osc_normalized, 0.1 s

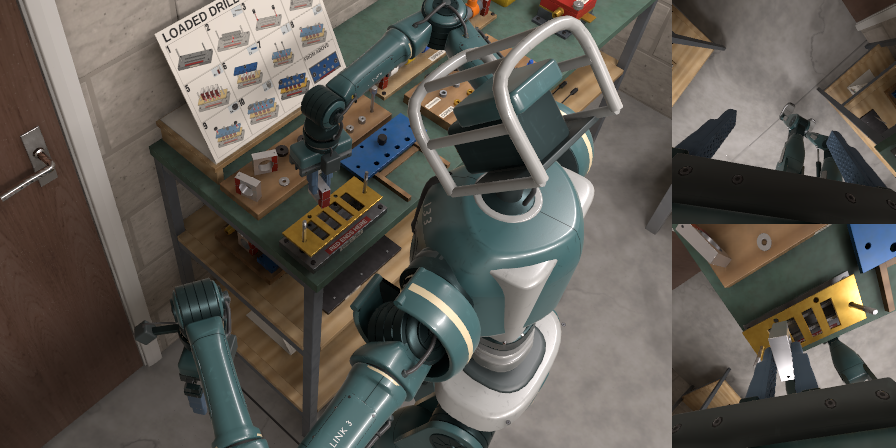R 402 -64 158, 0 1 -100, -41 -91 -1, 19. L 302 382 186, 0 0 -100, 39 -92 0, 110. Base. Camera -129 747 1286, 31 -52 -79, -83 -56 4

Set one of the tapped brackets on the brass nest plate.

[-0.024, 0.035, -0.080, 0.002, -0.004, 0.099, 0.84, 0.000, 0.000, 0.000, 0.000, 0.000, 0.000, -1.00, 0.000, 0.000, 0.000]
